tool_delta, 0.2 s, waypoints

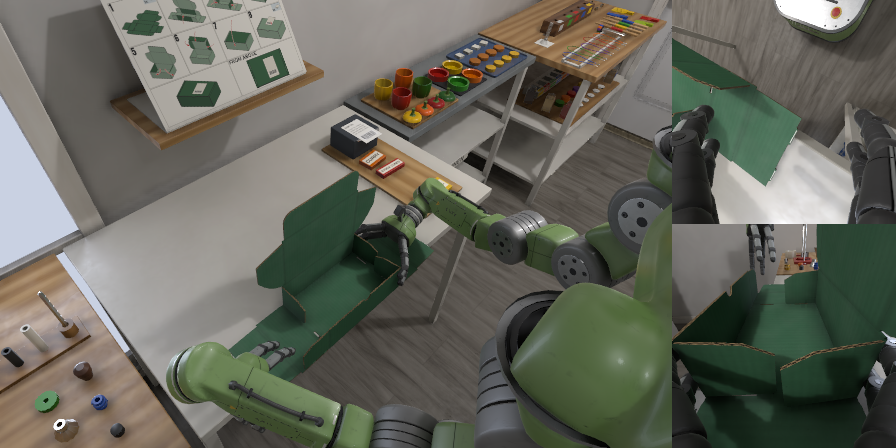R 111 858 692, -67 26 -70, -72 0 69, 126, tips 18 -90 135, 18 81 140, -18 81 141, -18 -91 136. L -109 838 360, 27 91 32, -34 40 -85, 126, tips 18 74 147, 18 -74 147, -18 -74 147, -18 74 147. Base. Camera 1703, 2 72 69, 100 -3 0

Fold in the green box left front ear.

R500500500500500500500t500509506i500489505m500477508r500524511 L509508503493499526500t500501500i500500500m500500500r500500500 B500500500
